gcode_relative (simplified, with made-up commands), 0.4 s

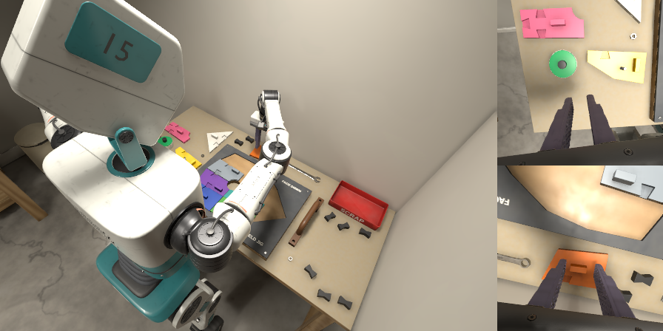R 604 -41 66, 0 0 -100, -10 99 0, 48. L 328 320 138, 0 0 -100, 7 -100 0, 24. Base. Camera -103 -414 882, 55 34 -76, 58 -81 5

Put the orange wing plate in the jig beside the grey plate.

M100 (base) 15.3 0.0 0.0
